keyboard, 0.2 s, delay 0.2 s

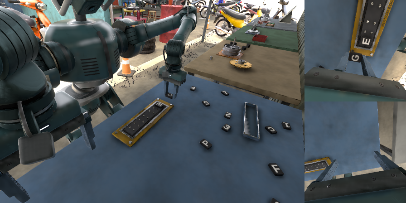R -156 257 156, 1 100 0, -61 1 -80, 110. L 93 395 602, 0 100 1, -78 0 62, 38. Base. Camera 468, 2 59 81, 100 -3 0

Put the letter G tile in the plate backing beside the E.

L> a19 f12 s11 q1 x6
